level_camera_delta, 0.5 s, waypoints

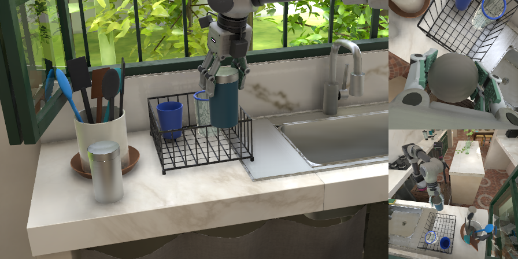R 46 370 1119, -15 95 27, 87 0 49, 68. Camera 609, -2 40 92, 100 5 0

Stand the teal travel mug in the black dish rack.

R476499605501494500486
